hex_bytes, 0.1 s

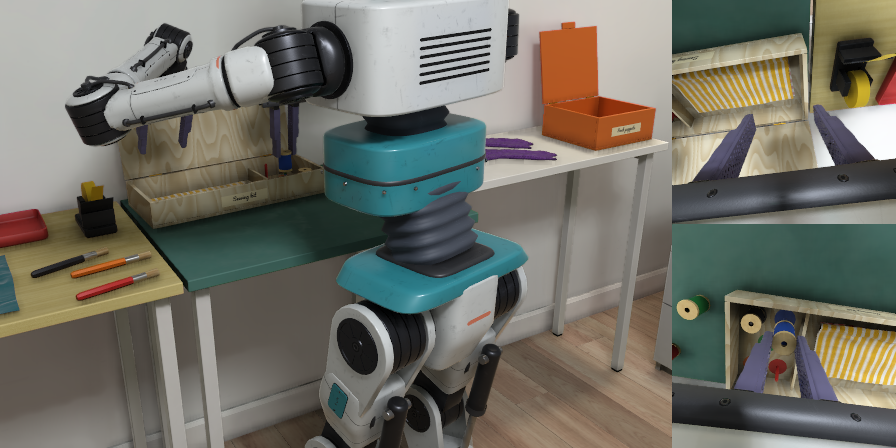R -134 465 1679, -4 100 8, -86 0 -51, 30. L -382 399 1516, -26 87 43, -86 0 -51, 78. Base. Camera 580, -1 36 93, 100 2 0

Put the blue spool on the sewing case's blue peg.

800805815800800800D6C800800800800800800632800800800
